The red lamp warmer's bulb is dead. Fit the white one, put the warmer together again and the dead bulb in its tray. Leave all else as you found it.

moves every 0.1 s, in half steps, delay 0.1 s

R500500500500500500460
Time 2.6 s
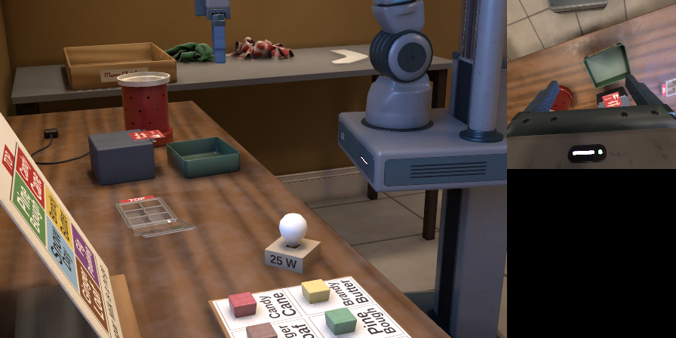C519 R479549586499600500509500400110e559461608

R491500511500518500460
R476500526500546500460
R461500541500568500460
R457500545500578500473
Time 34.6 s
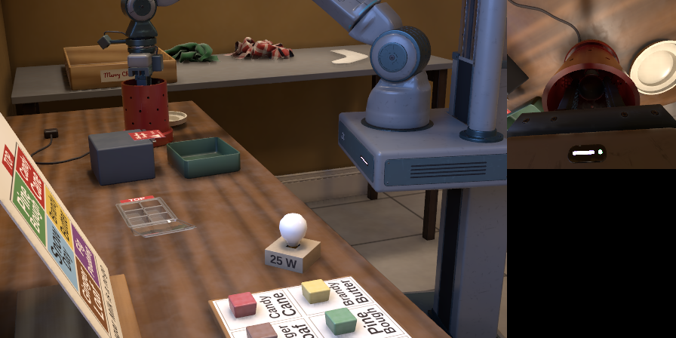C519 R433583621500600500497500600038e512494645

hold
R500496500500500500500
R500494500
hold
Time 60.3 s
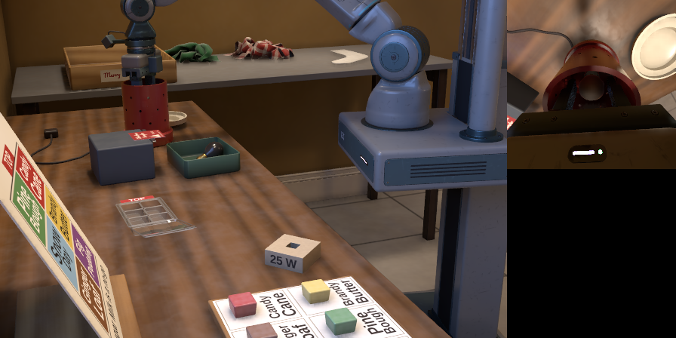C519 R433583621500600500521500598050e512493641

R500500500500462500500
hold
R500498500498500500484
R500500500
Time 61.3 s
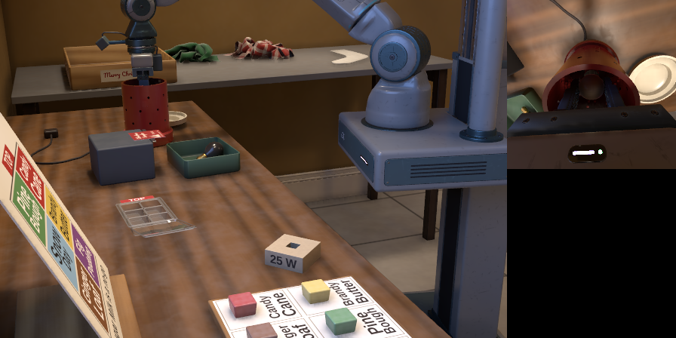C519 R433583621500600500485500599039e512494644

R500504500500584500500
R500504500500600498500
R500504500500604498500
R500506500502604498500
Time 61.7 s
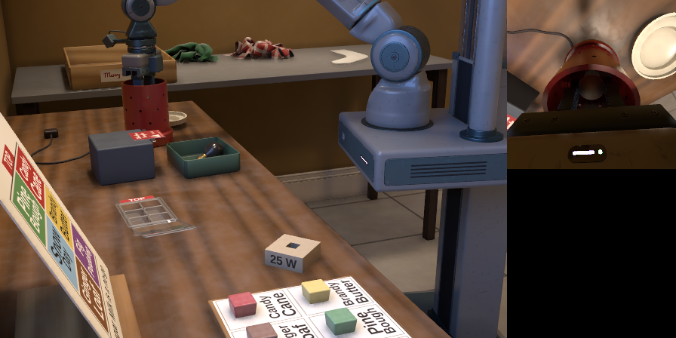C519 R433583621500600500540500591039e512492641

R500506500502604498500
R500504500502604498500
R500504500502604498500
R500504500502604498500
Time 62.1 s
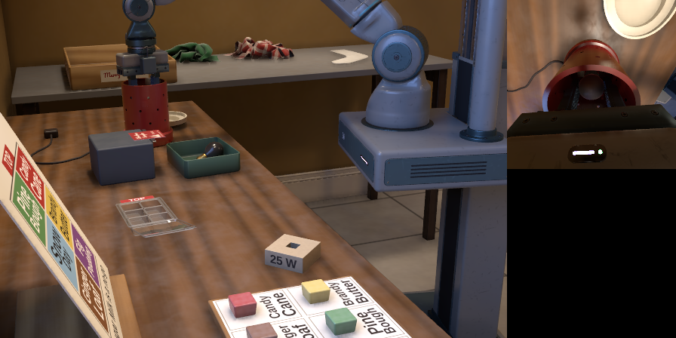C519 R433583621500600500590501543039e512489635

R500504500502604498500
R500506500500604498500
R500504500500604498500
R500504500500604498500
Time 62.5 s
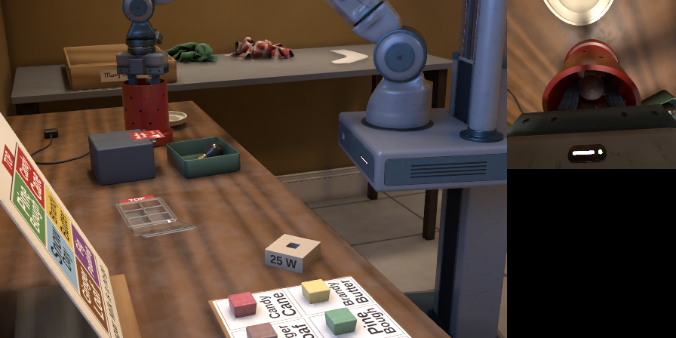C519 R433583621499600500596501473039e513488628

R500504500500604496500
R500506500500604498500
R500506500500604498500
R500504500500604498500
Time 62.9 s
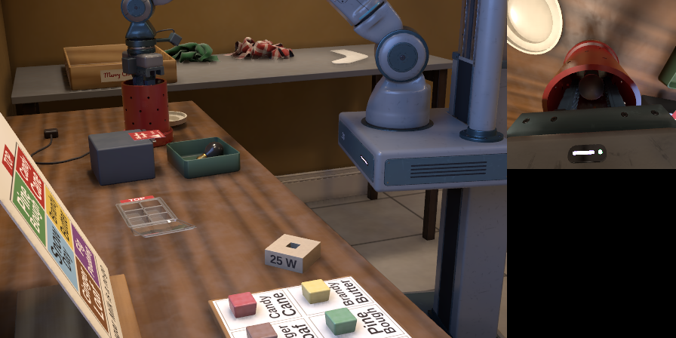C519 R433583621499600500555500417039e512487622

R500504500500604498500
R500504500500604498500
R500504500500604500500
R500504500500604500500
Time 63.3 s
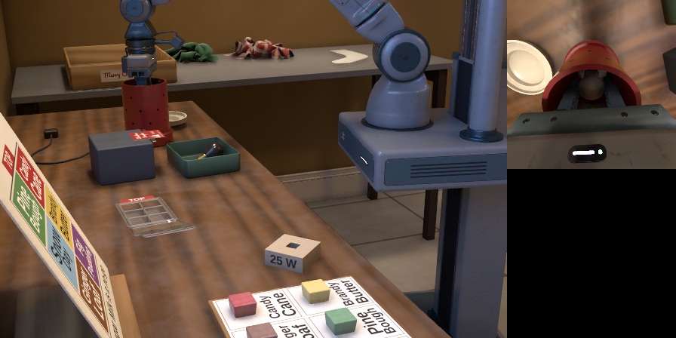C519 R433583621500600500487500401039e512487617

R500504500500606500500
R500504500502604498500
R500504500502604498500
R500504500502604498500
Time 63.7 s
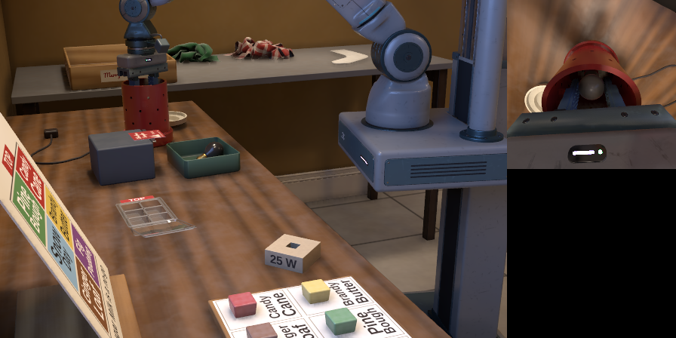C519 R433583621500600500425500434039e512487611

R500506500502604500500
R500506500502604500500
R500504500500604498500
R500504500500604498500
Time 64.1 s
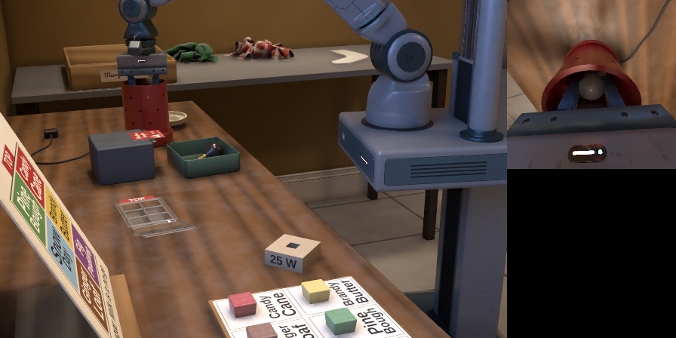C519 R433583621500600500400500499039e511488605

R500506500500604498500
R500504500502604498500
R500504500502604498500
R500504500502604500500
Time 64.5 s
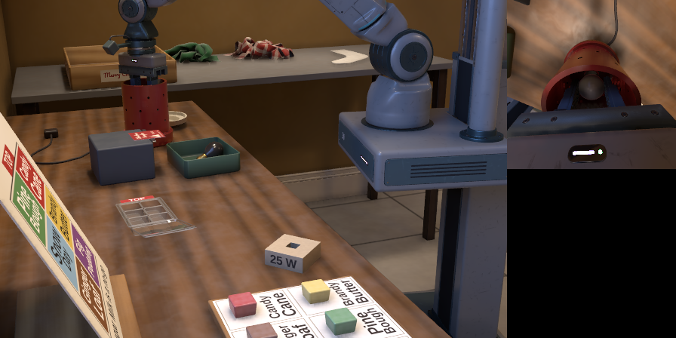C519 R433583621500600500424500565039e511490599

R500504500500604500500
R500504500500604500500
R500504500502604500500
R500504500502600500500
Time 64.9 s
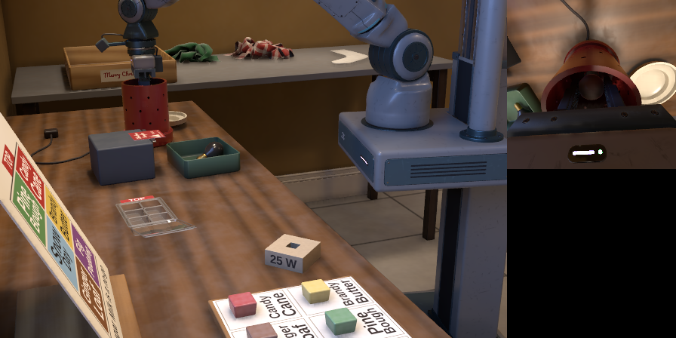C519 R433583621500600500485500599039e510492593

R500504500502568500500
R500504500502530500500
hold
hold
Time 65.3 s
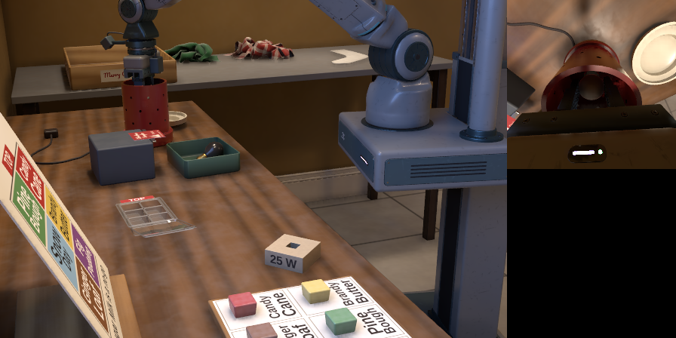C519 R433583621500600500524500597039e509494589

R500504500500500498512
hold
hold
hold
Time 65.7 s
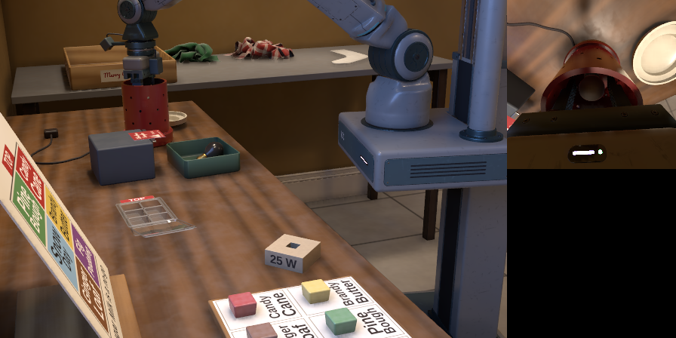C519 R433584621500600500524500597051e509495590

R500498500500494500500
R500500500500460500500
R502500500500416502500
R502500500500388502500
R500500500498382500500
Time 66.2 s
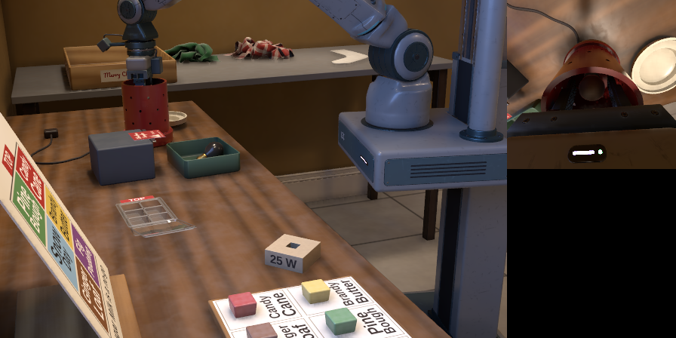C519 R433584620500600500497500600051e509493591

R500502500498382500500
R500500500498382500500
R502498500500382500500
R500500500500382500500
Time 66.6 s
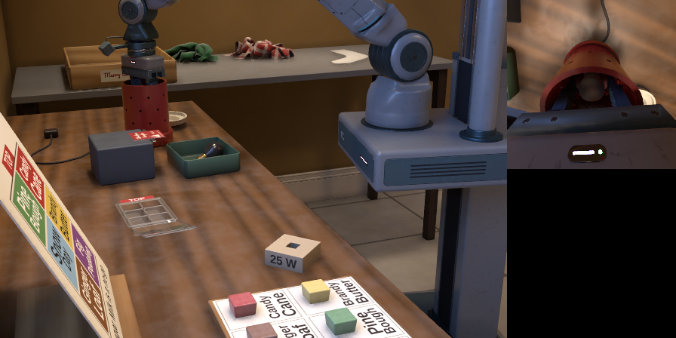C519 R433584620500600500425500566051e510490598

R500500500498380500500
R500500500498380500500
R500500500498382500500
R500500500500382500500
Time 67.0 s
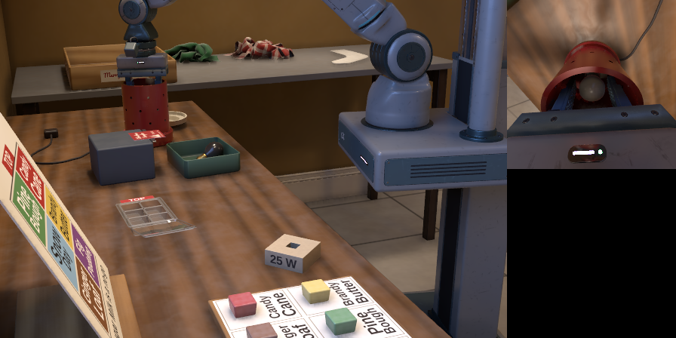C519 R434584621500600500401500490051e511488605

R500498500500382500500
R500500500498382500500
R500500500498382500500
R500500502498382500500
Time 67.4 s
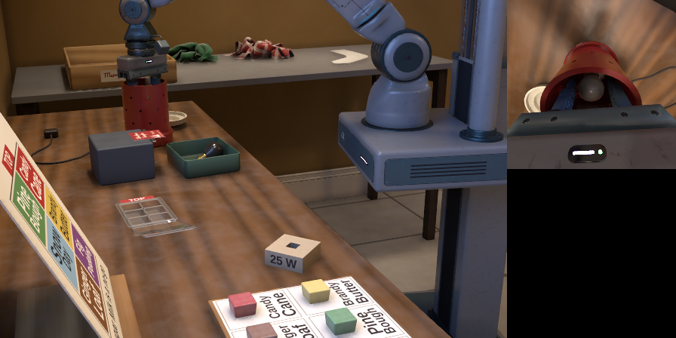C519 R433584620500600500439500420051e511487612

R500498500498382502500
R500500500498382500500
R500500500500380500500
R500500500500380500500
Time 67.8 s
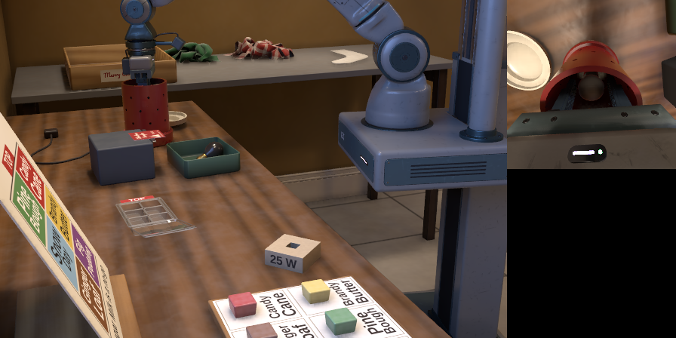C519 R433584621500600500517500401051e512487619

R500500500498382502500
R502500500498382502500
R500500500500382502500
R500500500500382500500
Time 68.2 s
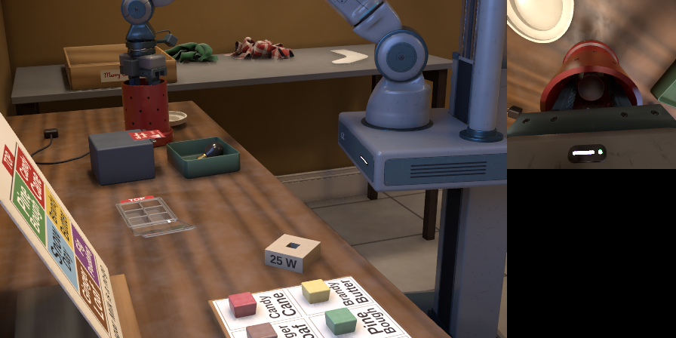C519 R433584621500600500584500445051e512487625

R500500500500382500500
R500500500498382500500
R502498500498382500500
R500500502498382502500
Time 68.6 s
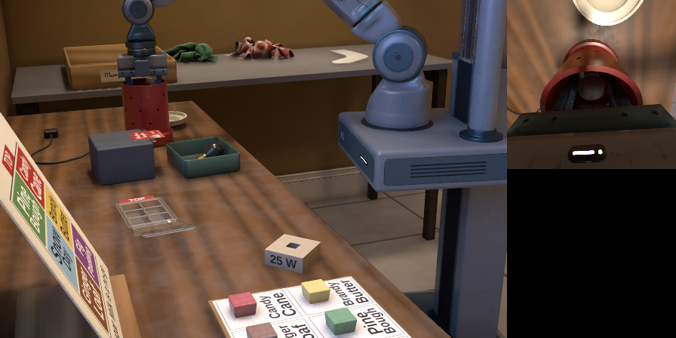C519 R433584621500600500597500524051e512489632

R500500500500382502500
R500500500500382502500
R500500500500382500500
R500500502498386500500
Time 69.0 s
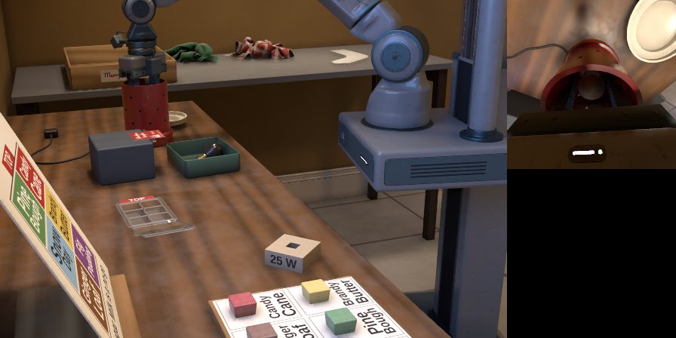C519 R434584621500600500549500587051e512491638

R500498500498422500500
R500500500500466500500
hold
R500500500500500500484
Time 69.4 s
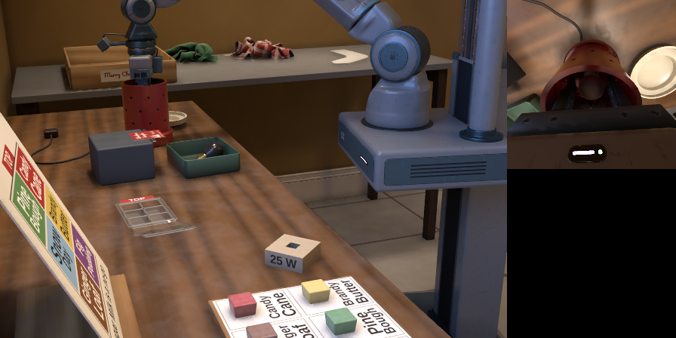C519 R434584621500600500496500600051e512494643

hold
hold
hold
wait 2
R500500500500518500500
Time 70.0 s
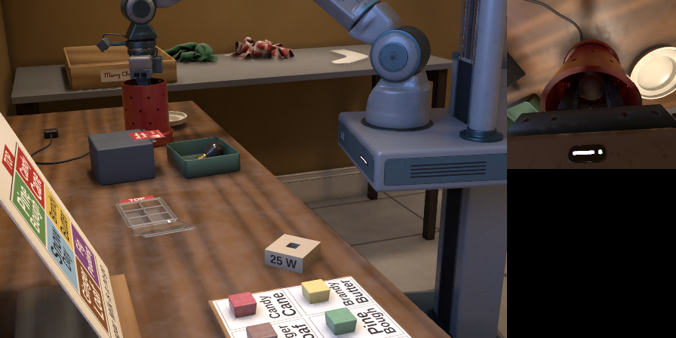C519 R434584621500600500496500600038e512494643

R500502500500554500500
R500504498500584500500
R500506498500598500500
R500506500500600498500
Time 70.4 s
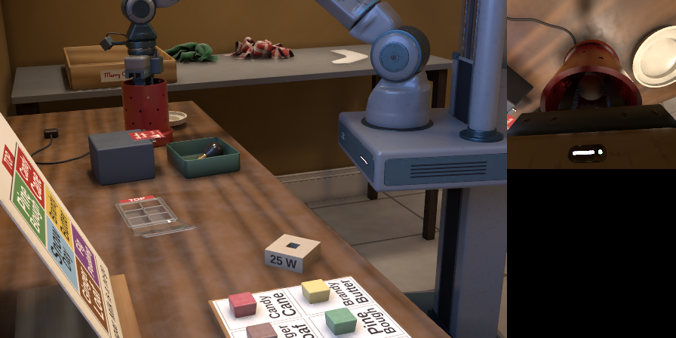C519 R433584621500600500527500596038e512492640

R502506500502600498500
R502506500502600498500
R502506500502600498500
R502506500502600498500
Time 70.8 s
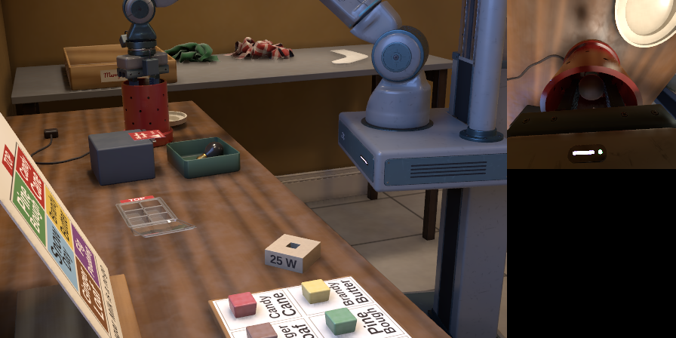C519 R433584621500600500582501557038e512490635

R502506500502598498500
R502504500502598498500
R502504500500600498500
R502506500500600498500
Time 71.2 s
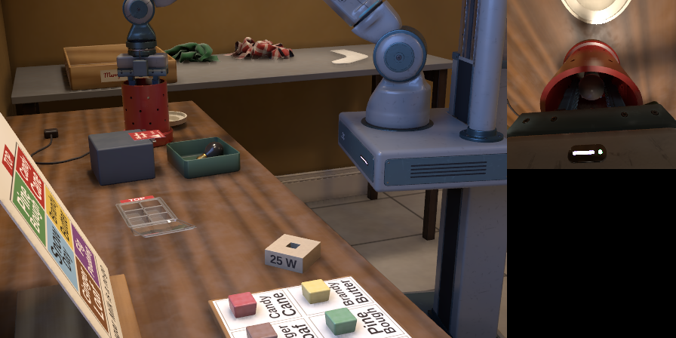C519 R433584621499600500600501492038e512488629

R502506500500600496500
R502506500500600496500
R502504500500600496500
R502504500500600498500
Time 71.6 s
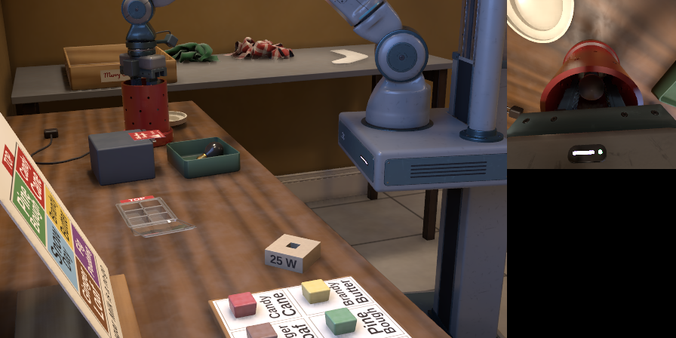C519 R433584621499600500571500430038e512487623

R502506500500600498500
R502506498500600498500
R502504498500598498500
R502504498500598498500
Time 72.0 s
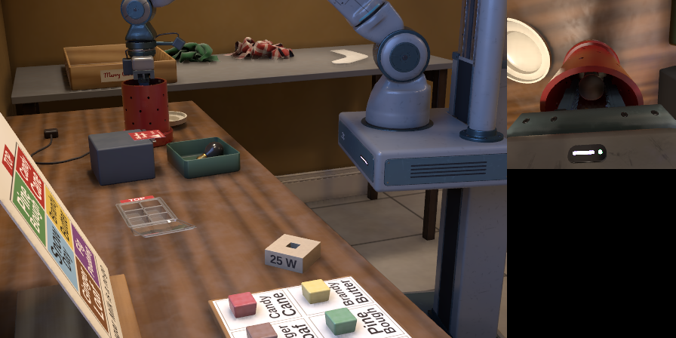C519 R433584621499600500510500401038e512487617

R502506498500600498500
R502506498500600498500
R502504498500600498500
R502504498500600498500
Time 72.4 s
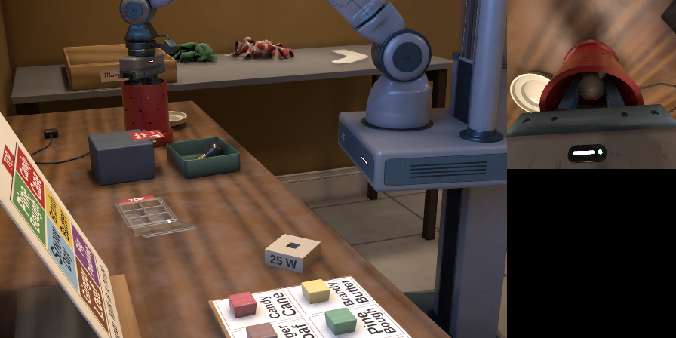C519 R433584621499600500444500417038e511487612

R502506498500600498500
R502506498502598498500
R502504498502598498500
R502504498502600498500
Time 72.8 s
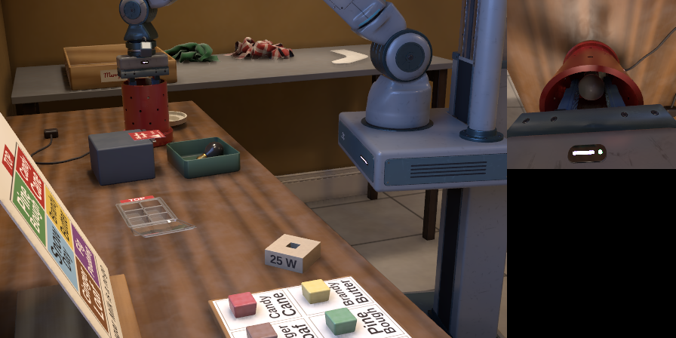C519 R433584621500600500404499471038e511488606

R502504498500600498500
R502506498502600498500
R502506498502592498500
R502504498500568498500
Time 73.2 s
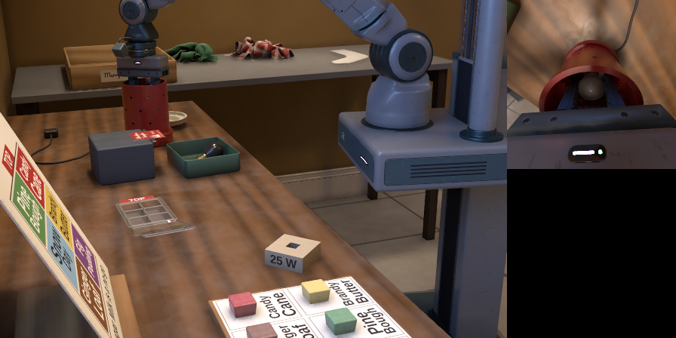C519 R433584621499600500408500539038e511490600

R502504498500544500500
R502504498500532500500
R502504498500528498500
R502506498500522498500
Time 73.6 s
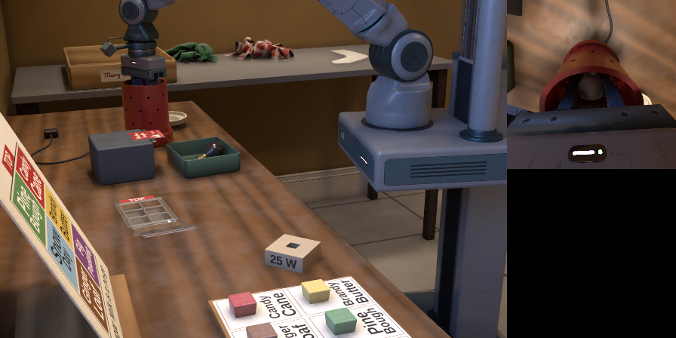C519 R433584621499600500429499570038e510491597

R502504498500514498500
R502504498500510498500
R502506498500510498500
R502506498500510500500
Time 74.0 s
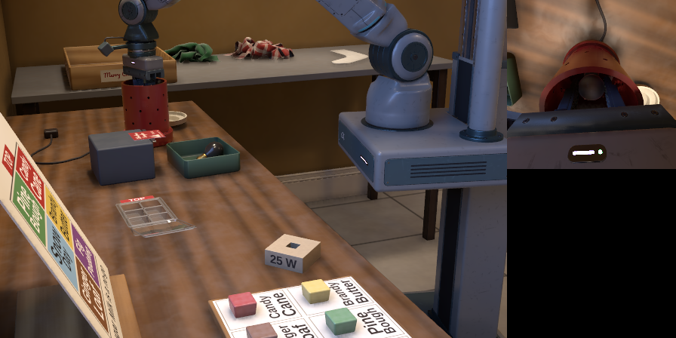C519 R433584621500600500438500579038e510491596

R502504498500510500500
R500500500500500500500
hold
hold
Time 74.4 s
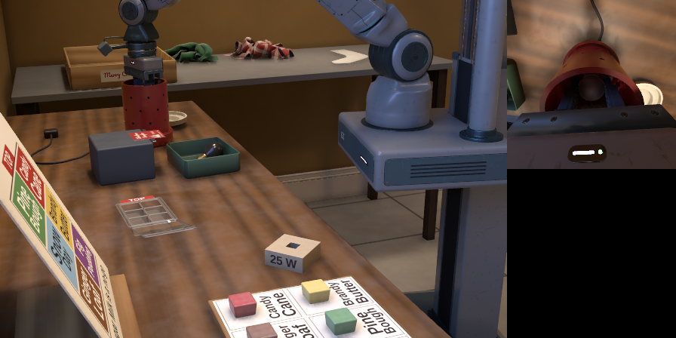C519 R433584621499600501443499582038e510491595

hold
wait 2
R500500500500504500500
R500500500500510500512
hold
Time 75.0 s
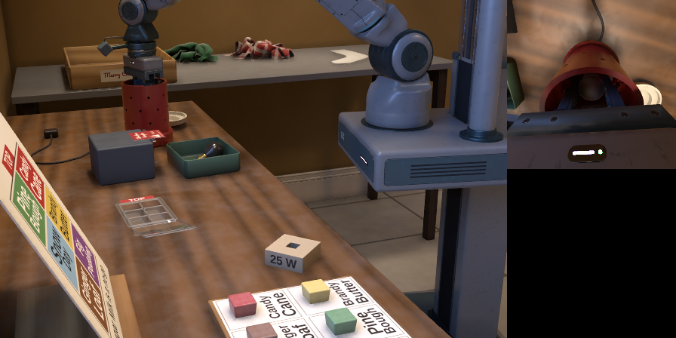C519 R433584621499600501442499581038e510491595

hold
hold
R500494500
R500470500
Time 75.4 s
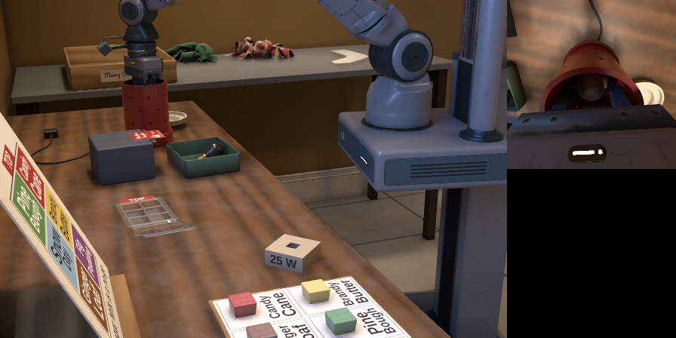C519 R433584621499600501445499584050e510491595

R500438500
R500404502
R499386508498502498476
R501404544498510498500
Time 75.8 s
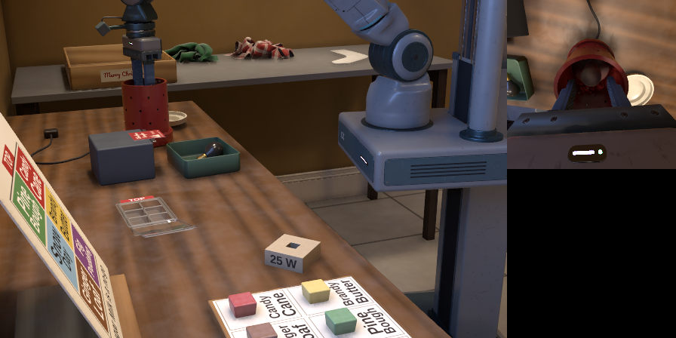C519 R433571621499600501445499584050e513488596

R502436588500518498500
R502472620500526498500
R503492630500528500500
R503504634500528500500
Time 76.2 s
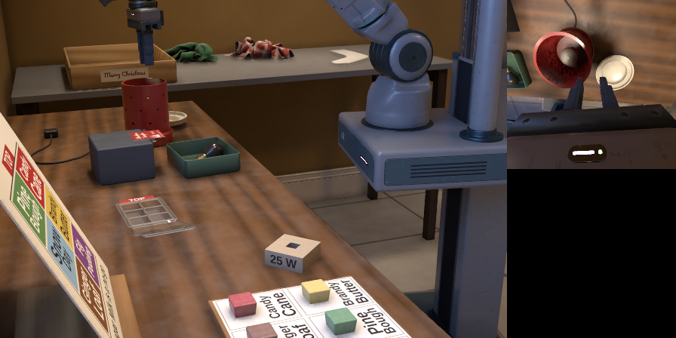C519 R434559638500600500457500590026e514486603

R503510632500528500500
R503530624500528500500
R503558608500526500500
R503590574500516500500
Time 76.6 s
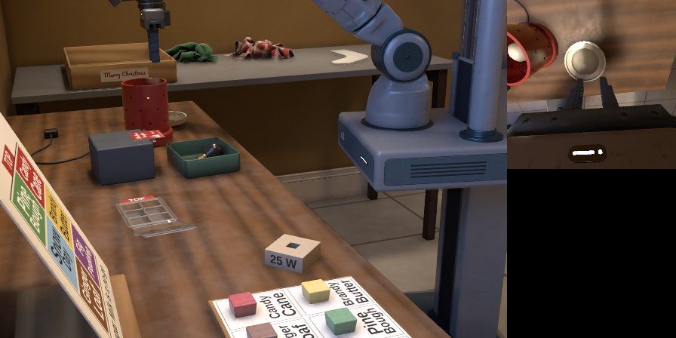C519 R435563664500600499475501597026e508491615

R501610538
R501604512
R500578502
R502542500
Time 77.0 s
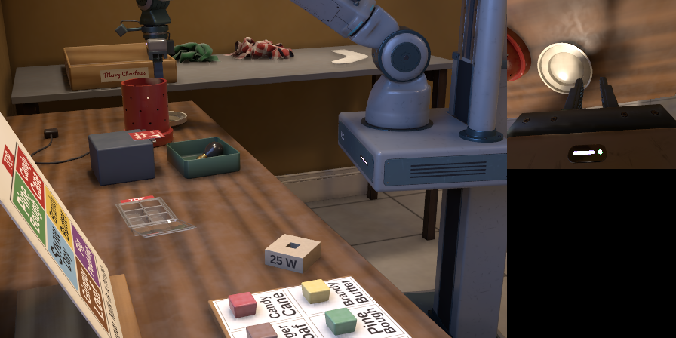C519 R435583671501600499480501598026e502499621

hold
hold
hold
hold
R500520500
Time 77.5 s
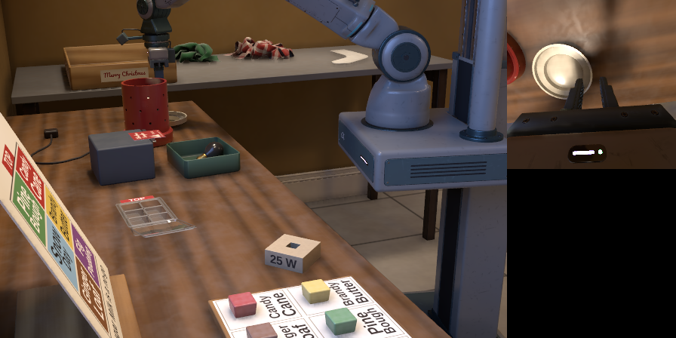C519 R435586671500600500480500598026e501501621

R502540500502502500500
R502550500
R500542498
R500536500
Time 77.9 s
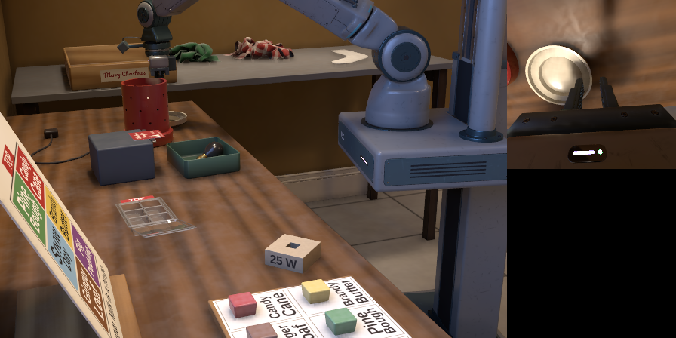C519 R435592671500600500480500598026e500503621

R500532500
R500518500
hold
hold
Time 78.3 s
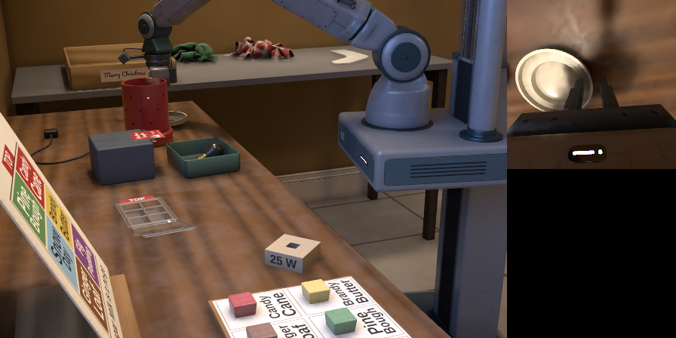C519 R435598671500600500480500598026e498505621

R500502500500500500474
hold
hold
hold
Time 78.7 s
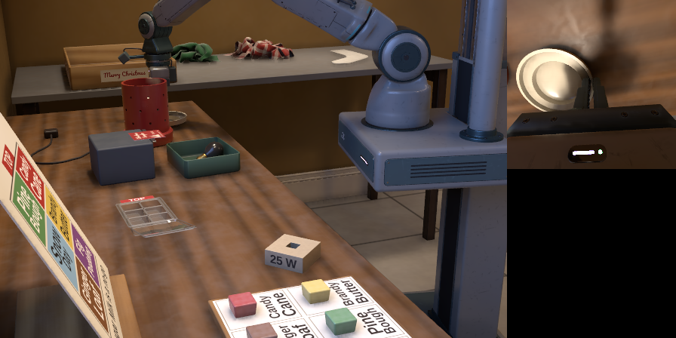C519 R435598671500600500480500598004e498505621

hold
hold
R500472500
R500438502
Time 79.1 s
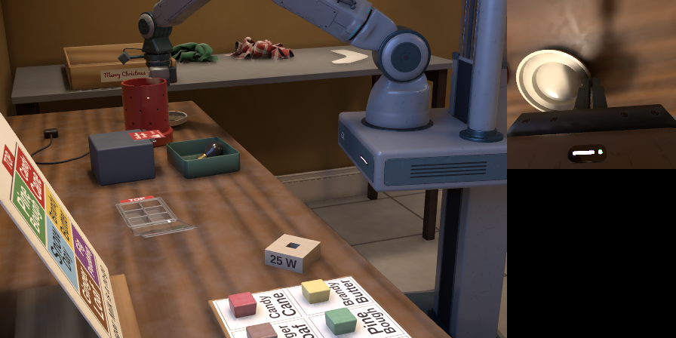C519 R435598671500600500480500598004e498505621

R500396502
R500374500
R498362498
R500368500
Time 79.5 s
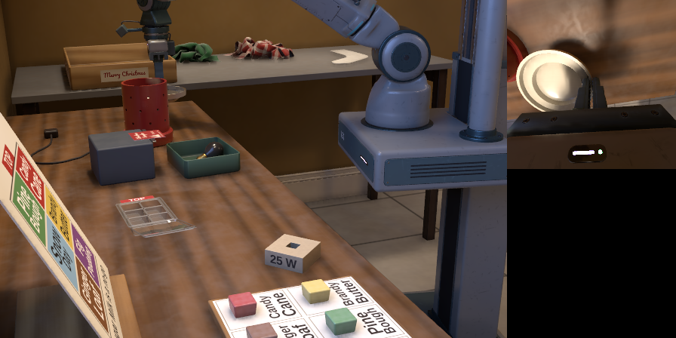C519 R435578671500600501480499598004e502498620

R500392500
R500420502
R500456500
hold
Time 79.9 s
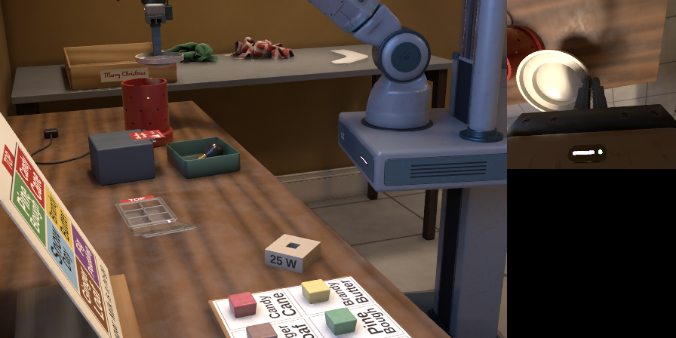C519 R435557671500600501480500598004e507493621

R500500500
hold
R500500500498500500500
hold
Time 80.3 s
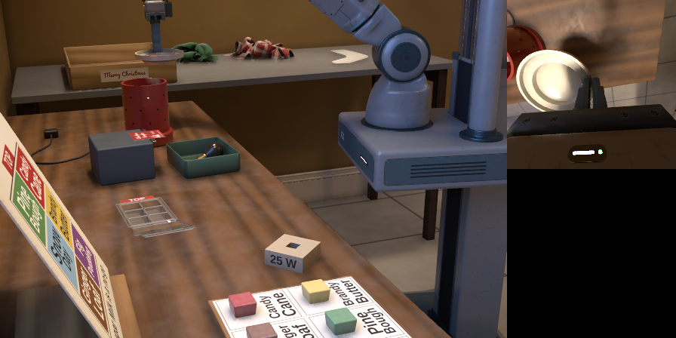C519 R435557671500600501480500598004e507492621

R499500484
R495500454
R490498416
R486496385
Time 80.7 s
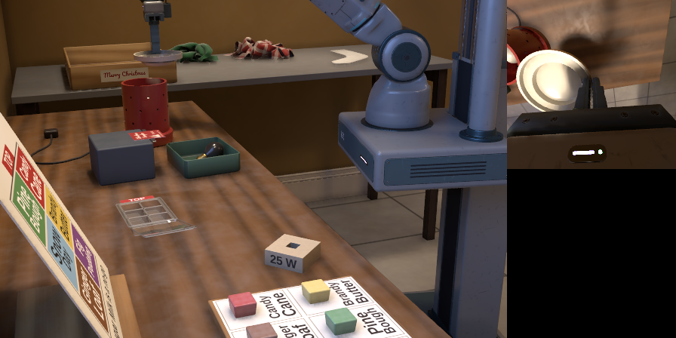C519 R435557666500600500481500598004e508492620

R485496371
R485498371
R487506395
R491520432
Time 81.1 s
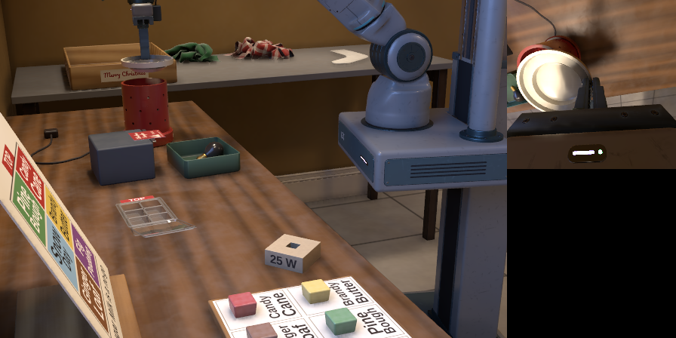C519 R431557641500600500480500598004e510489607

R496530468
R499530490
R500526498
R502524500
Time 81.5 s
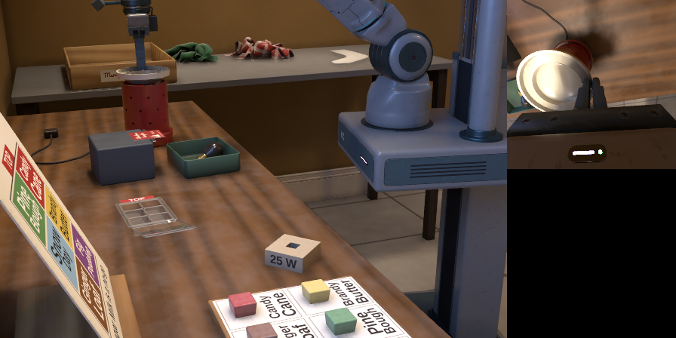C519 R430562635500600500481500598004e510489602

R500520500
hold
hold
hold
